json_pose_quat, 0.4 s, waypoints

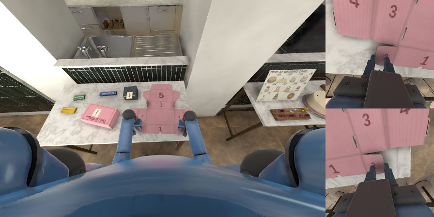R 385 -152 41, 1 6 -100, -2 -100 -6, 27. L 392 195 41, 0 -6 -100, -1 -100 6, 27. Base. Head 0 60. Camera 95 0 866, 50 0 -87, 0 -100 0
{"right": {"position": [0.385, -0.152, 0.041], "rotation": [0.030, -0.999, 0.010, -0.002], "gripper": 0.027}, "left": {"position": [0.392, 0.195, 0.041], "rotation": [0.032, 0.999, -0.007, 0.000], "gripper": 0.027}, "base": [0.000, 0.000, 0.000], "head": [0.001, 1.052]}

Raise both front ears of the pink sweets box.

{"right": {"position": [0.385, -0.111, 0.075], "rotation": [0.065, -0.998, 0.009, -0.003], "gripper": 0.025}, "left": {"position": [0.391, 0.154, 0.074], "rotation": [0.064, 0.998, -0.010, -0.001], "gripper": 0.025}, "head": [-0.002, 1.051]}
